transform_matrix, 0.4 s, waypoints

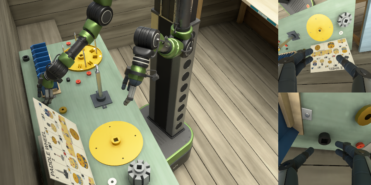R 608 -228 56, 44 -1 -90, 2 100 0, 55, tips 0 -37 145, 12 35 147, -12 35 147. L 445 299 393, 26 -23 -94, 64 77 0, 60, tips 0 39 145, 12 -38 147, -12 -38 147. Base. Camera 932 955 1230, -45 -54 -71, -76 65 -1
right matrix: -0.896 0.023 0.443 0.608 0.022 1.000 -0.008 -0.228 -0.443 0.003 -0.896 0.056; gripper: 0.055; thumb: 0.000 -0.037 0.145; index: 0.012 0.035 0.147; middle: -0.012 0.035 0.147
left matrix: -0.720 0.642 0.263 0.445 0.601 0.767 -0.225 0.299 -0.346 -0.004 -0.938 0.393; gripper: 0.060; thumb: 0.000 0.039 0.145; index: 0.012 -0.038 0.147; middle: -0.012 -0.038 0.147
base: 0.000 0.000 0.000

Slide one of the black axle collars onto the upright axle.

right matrix: -0.896 0.022 0.443 0.608 0.021 1.000 -0.007 -0.228 -0.443 0.003 -0.897 0.029; thumb: 0.000 -0.036 0.145
left matrix: -0.720 0.642 0.265 0.445 0.601 0.767 -0.226 0.299 -0.348 -0.004 -0.938 0.393
